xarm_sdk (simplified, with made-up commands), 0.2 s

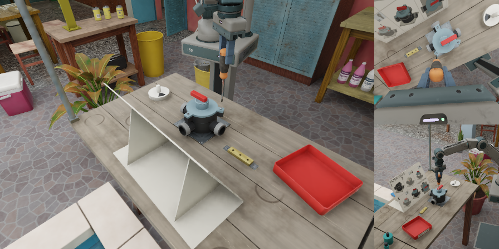R 589 340 290, -1 0 -100, -60 -80 1, 30. Camera 1201 613 581, -63 -44 -65, -55 83 -3
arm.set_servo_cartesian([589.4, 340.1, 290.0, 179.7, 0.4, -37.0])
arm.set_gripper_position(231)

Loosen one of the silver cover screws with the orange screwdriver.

arm.set_servo_cartesian([590.8, 339.7, 290.8, 179.6, -0.1, -68.3])
arm.set_gripper_position(156)
